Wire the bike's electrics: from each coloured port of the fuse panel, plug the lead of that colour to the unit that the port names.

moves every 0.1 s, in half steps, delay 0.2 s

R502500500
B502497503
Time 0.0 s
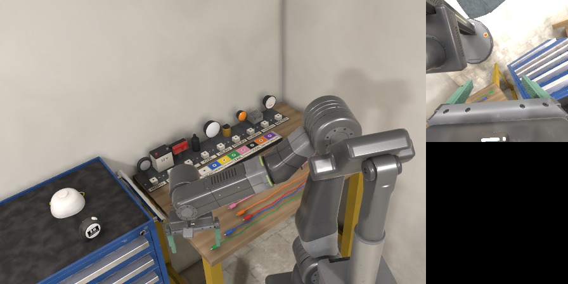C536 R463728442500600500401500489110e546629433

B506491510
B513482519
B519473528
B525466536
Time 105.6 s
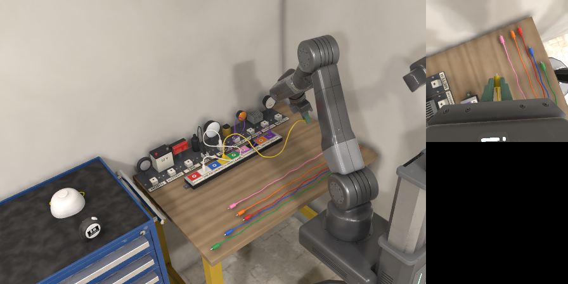C536 R570759632529595509529500404014e564647555

R430480541493522531500
R431486544494520529500
R429488546497520532500
R431490547499522533500
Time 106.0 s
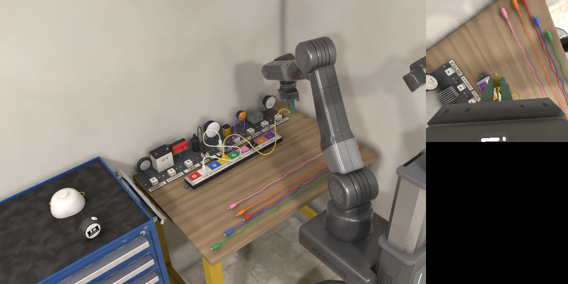C536 R554754642507600500513500401014e562652561

R432494545499522533500
R431500544500522531500
R429506546502522530500
R432520542503522531500
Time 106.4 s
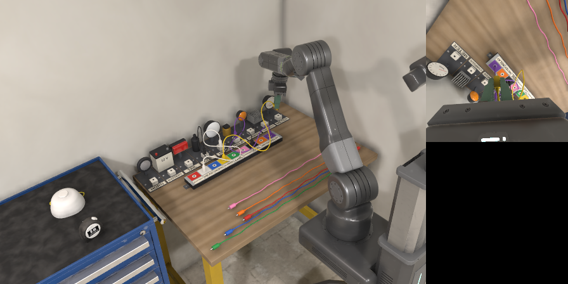C536 R539753653482598500496500400014e561657568

R434534539505522532500
R441546534507522532500
R450556529509520530500
R459568521509520530500
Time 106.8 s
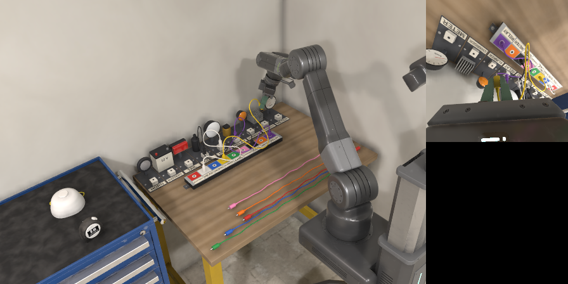C536 R524760662460591508480500402014e559664574

R468574517509522530500
R478570511510520526500
R486560504511518522500
R492544501507514516500
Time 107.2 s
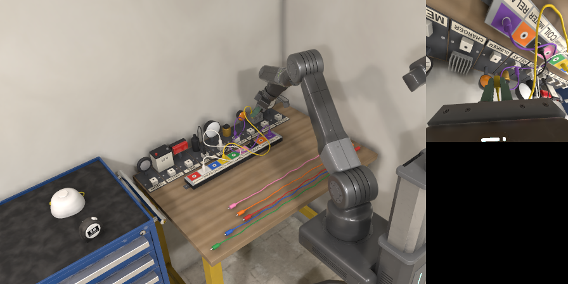C536 R516775667443580521465500406014e559671580

R494530501504508511500
R496518499503504505500
R498510496
R500502497
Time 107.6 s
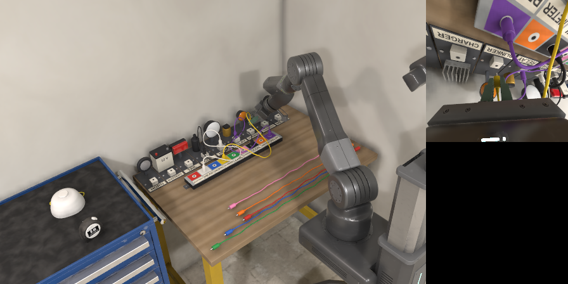C536 R514783667438573528458500409014e560674583

hold
hold
hold
hold
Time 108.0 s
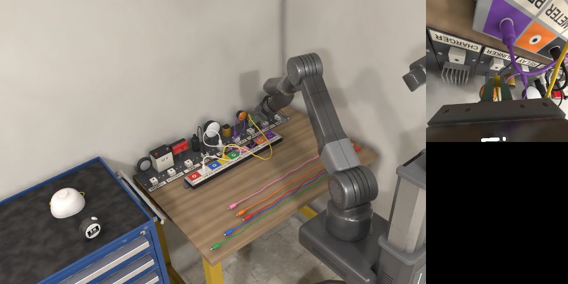C536 R514784667438573529458500409014e560675584

hold
R500506497
R497514497
R498516499
R500514497
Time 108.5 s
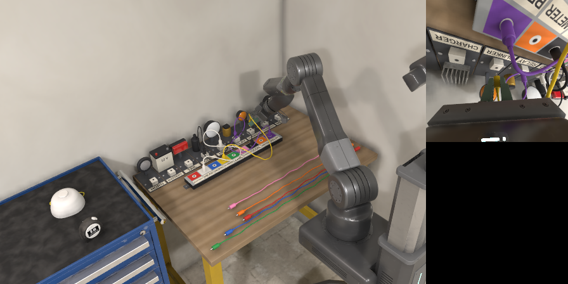C536 R514785667438573529458500409014e559676584

R500518497
R500520497
R501522498
R501526498
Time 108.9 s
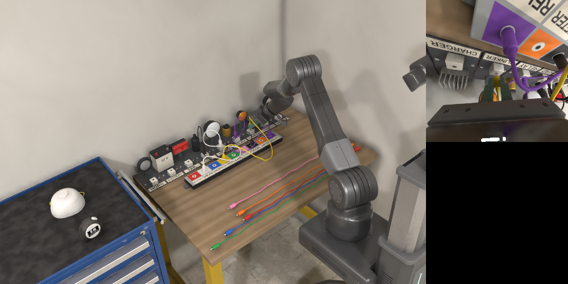C536 R514789667438573528458500409014e559678586

R501528498
hold
R500514497
R500506497
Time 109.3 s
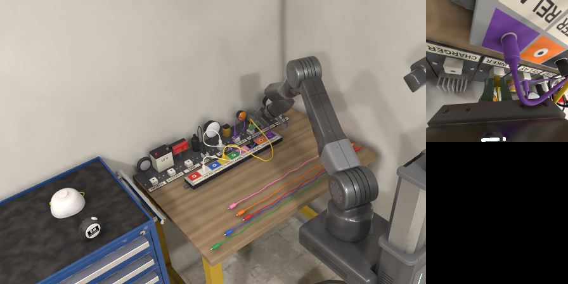C536 R514790667437572529459500409014e560679587

R500504497
hold
R501502498
hold
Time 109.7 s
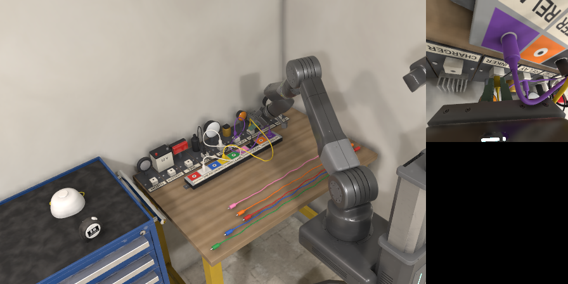C536 R514790667437573529458500409014e559679586

R500498497500500500500
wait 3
R501498498500500500510
R501498498500500500509
hold
hold
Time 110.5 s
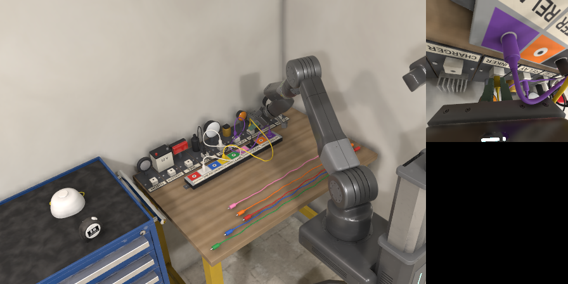C536 R514790667437573529458500409014e559679586

R500498497500500500509
R504490495
R511478493500500497500
R516462490498502496500
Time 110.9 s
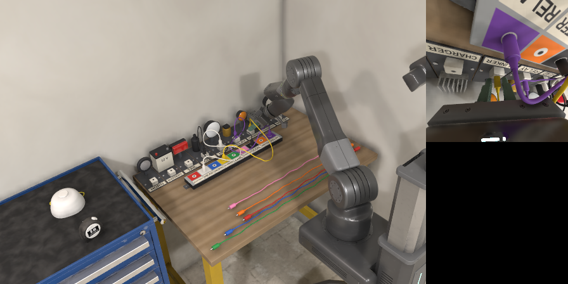C536 R514790667437573528458500409023e560678586

R520446488498508496500
R527434486496514492500
R530428483493520486500
R528426479490526484500
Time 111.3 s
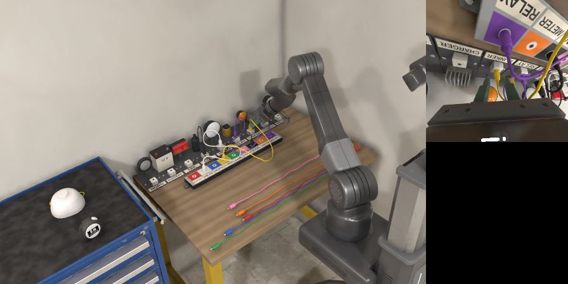C536 R518781665441575530454500411033e561669579

R524428473487528481500
R519430464487528481500
R515434453487530481500
R508444442484530482500
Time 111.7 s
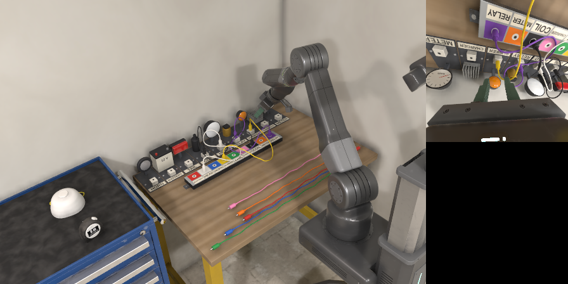C536 R525765661457584533438499421033e560656566

R500454433483530483500
R493468427483530486500
R486478422483530486500
R479490421482530488500
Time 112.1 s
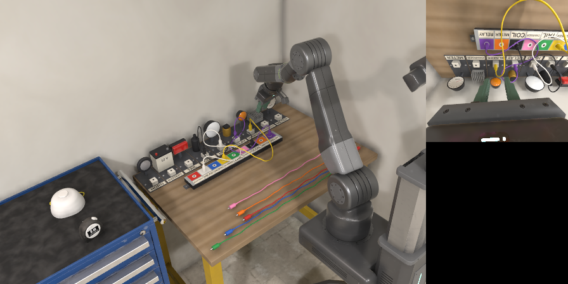C536 R526753647476592530422500438033e558647552

R476496421480530489500
R476500421479530491500
R475502420478530492500
R474502422478528492500
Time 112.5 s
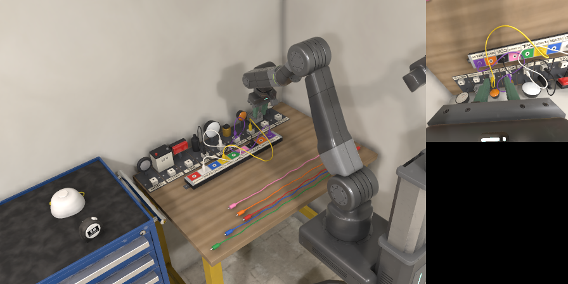C536 R521751630490597521410500457033e554644544

R474502422478528492500
R476502421478530495500
R475502423477530497500
R475500423477530499500
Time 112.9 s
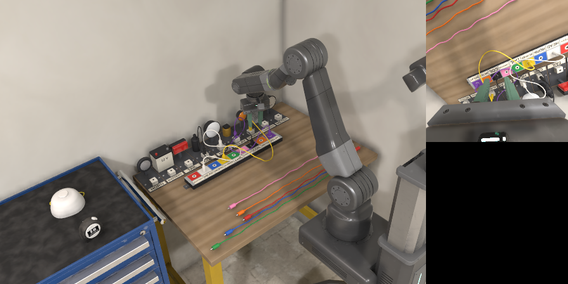C536 R515752613499600505402501479033e551643540

R475500423477530499500
R476502421476528501500
R474502422477528502500
R475502423477530502500
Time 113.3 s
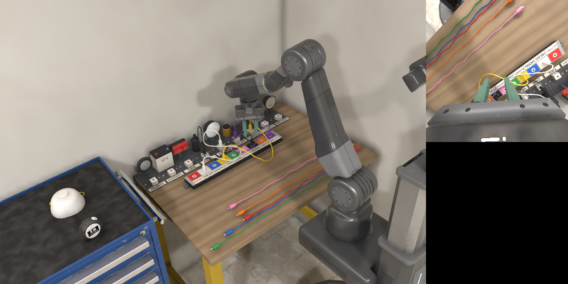C536 R510752596500599488400500502033e549642536

R476502421476530504500
R475504423477528507500
R475506423478528508500
R474512424480530509500
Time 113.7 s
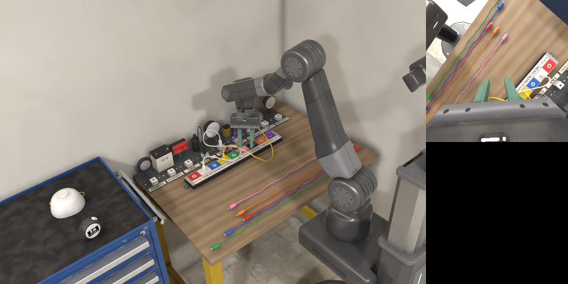C536 R504753579493596472403500525033e550641533

R474522427480530509500
R473532434480530509500
R474540440480530512500
R475550446481528513500
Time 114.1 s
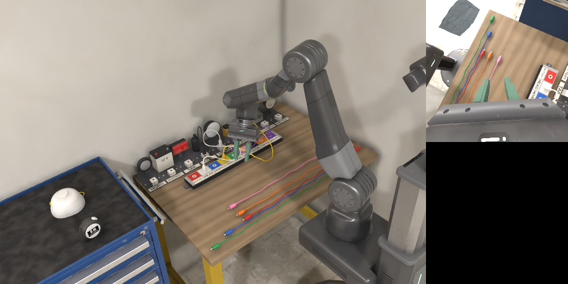C536 R497757562479589460411500546033e549641531

R475560454481528513500
R477566465483530515500
R480570474485530516500
R485566480486528517500
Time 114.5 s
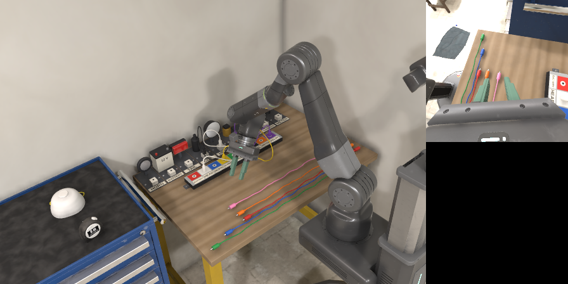C536 R491770551462580454424501565033e543645537

R487558487487524515500
R491542492491518511500
R495530493495512506500
R498518496499506504500
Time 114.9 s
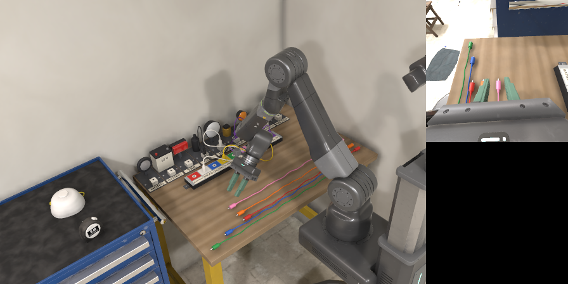C536 R488784547444570456438500579033e536654547

R500508497
R501502498499500502500
R501500498
hold
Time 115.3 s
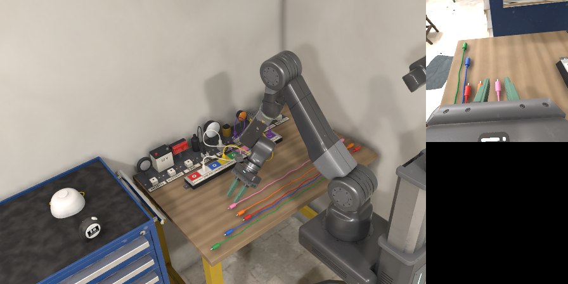C536 R487787546441568458442500581033e535656550

hold
R501518498500500500493
R501538498
R500540500
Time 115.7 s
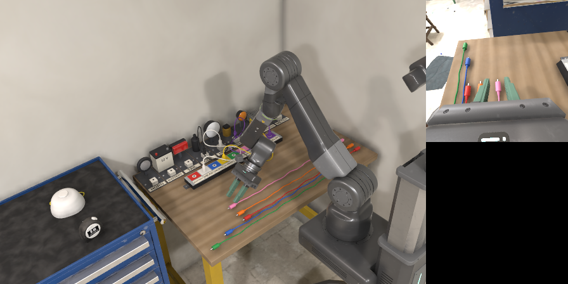C536 R487788546440568457442500581033e534658551

R503530500
R504518498
R501510498
hold
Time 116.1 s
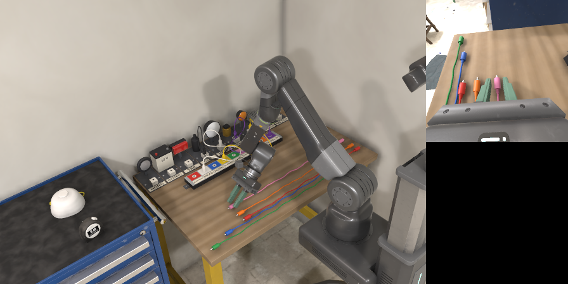C536 R487796547440568457442500581026e530663556

hold
R503498500501502498475
hold
R501498498500500500500
